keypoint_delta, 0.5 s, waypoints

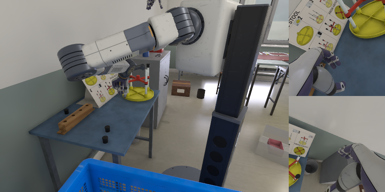R 70 -100 1303, 0 100 0, -78 0 63, 96, tips 15 -12 123, 21 106 124, 4 106 125, -13 107 122, -28 104 102. L -125 385 897, 0 100 -1, 51 -1 -86, 40, tips 15 -19 125, 24 -74 125, 6 -74 125, -10 -40 66, -22 -39 60. Base. Camera 1273, 0 41 91, 100 -1 0

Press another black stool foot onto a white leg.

R500500500500500500500500500 L433579330504500506497501490i500500500m500499500r500500500l500500500 B500500500
